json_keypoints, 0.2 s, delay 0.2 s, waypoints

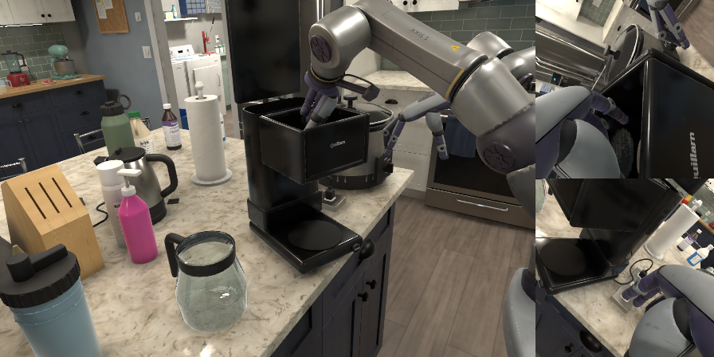R 372 -183 207, -1 1 -100, 100 -4 -1, 106, tips 16 -12 136, 28 115 137, 6 116 138, -18 116 134. L 582 -17 298, 44 -4 -89, -4 100 -7, 63, tips 16 7 137, 28 -108 138, 6 -36 98, -11 -31 88. Camera 358 709 535, 38 -83 -41, -92 -39 -6
{"right": {"points": [373.3, -184.0, 327.3, 308.8, -180.3, 208.2, 434.3, -185.0, 206.3], "thumb": [16.5, -12.5, 135.6], "index": [28.4, 114.7, 137.3], "middle": [5.5, 115.9, 138.0], "ring": [-17.6, 115.8, 133.9]}, "left": {"points": [528.6, -11.4, 405.4, 580.3, 24.3, 295.1, 583.6, -58.0, 300.9], "thumb": [16.1, 6.7, 137.0], "index": [27.8, -108.4, 138.2], "middle": [5.5, -36.3, 98.1], "ring": [-10.9, -30.6, 88.0]}}

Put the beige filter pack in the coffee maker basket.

{"right": {"points": [372.8, -184.1, 326.9, 308.6, -179.1, 207.8, 434.1, -184.9, 206.2], "thumb": [16.4, -12.1, 135.7], "middle": [5.5, 115.1, 138.5]}, "left": {"points": [501.1, 25.3, 475.0, 566.5, 50.7, 369.4, 574.0, -29.1, 386.6], "thumb": [16.9, 6.7, 137.0], "index": [28.3, -108.3, 138.2], "middle": [5.5, -35.8, 98.4], "ring": [-10.9, -30.7, 88.2]}}
